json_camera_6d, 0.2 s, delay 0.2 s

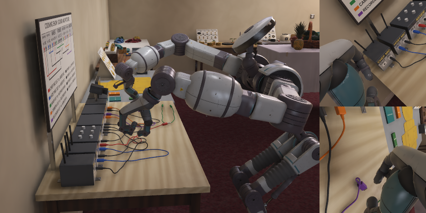R -135 -39 2130, 60 75 29, -35 -8 93, 18, tips 24 31 133, 25 85 135, 9 55 92. L -91 109 1219, 0 95 31, 96 9 -28, 6, tips 24 -39 133, 26 -77 135, 9 -55 92. Base. Camera 702, 0 -95 -30
{"right": {"position": [-0.135, -0.039, 2.130], "rotation": [-0.719, 0.661, -0.214, -0.351, -0.079, 0.933], "gripper": 0.018, "thumb": [0.024, 0.031, 0.133], "index": [0.025, 0.085, 0.135], "middle": [0.009, 0.055, 0.092]}, "left": {"position": [-0.091, 0.109, 1.219], "rotation": [0.289, -0.292, 0.912, 0.957, 0.089, -0.275], "gripper": 0.006, "thumb": [0.024, -0.039, 0.133], "index": [0.026, -0.077, 0.135], "middle": [0.009, -0.055, 0.092]}, "base": [0.000, 0.000, 0.000]}

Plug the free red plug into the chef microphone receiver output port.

{"right": {"position": [-0.127, -0.038, 2.124], "rotation": [-0.874, 0.483, -0.062, -0.141, -0.128, 0.982], "gripper": 0.019, "thumb": [0.024, 0.031, 0.133], "index": [0.025, 0.085, 0.135], "middle": [0.009, 0.055, 0.093]}, "left": {"position": [-0.091, 0.109, 1.219], "rotation": [0.289, -0.292, 0.912, 0.957, 0.089, -0.275], "gripper": 0.006, "thumb": [0.025, -0.039, 0.133], "index": [0.026, -0.078, 0.135], "middle": [0.009, -0.055, 0.093]}, "base": [0.000, 0.000, 0.000]}
